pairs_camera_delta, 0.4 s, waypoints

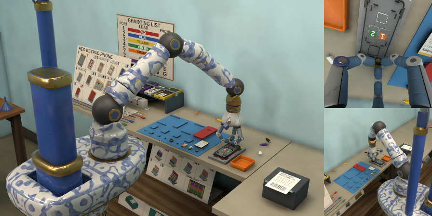R 295 147 1708, 0 92 40, -56 -33 76, 14, tips 0 -15 133, 13 7 132, -13 8 133. Base. Camera 838, 0 -92 -39

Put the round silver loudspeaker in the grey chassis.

position x=-135 y=-25 z=+27 rotation rx=+0.1 ry=+7.5 rz=+3.4 grip=+4 thumb thumb_x=+0 thumb_y=-2 thumb_z=+0 index index_x=+2 index_y=+1 index_z=+0 middle middle_x=-2 middle_y=+1 middle_z=+0 | base forward=+0 left=+0 turn_left=+0.0
